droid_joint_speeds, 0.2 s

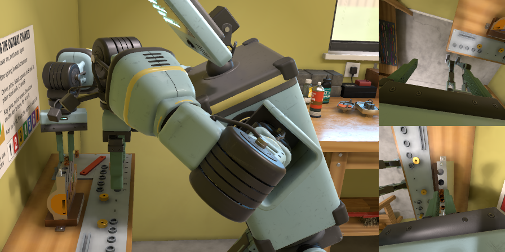R joints 130 10 -92 84 -76 89 -26, 502 17 161, -1 6 -100, 99 17 0, 12. L joints 156 67 -95 124 120 -107 61, 352 307 267, 1 0 -100, 0 -100 0, 110. Torso joints 409. Base. Camera 310 1020 608, -12 -93 -34, -99 11 4

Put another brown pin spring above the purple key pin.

[0.04, -0.16, -0.08, -0.10, -0.03, 0.14, 0.03, 1.00, 0.00, 0.01, 0.00, 0.00, 0.00, 0.00, 0.00, 0.00, 0.000, 0.000, 0.000, 0.00]
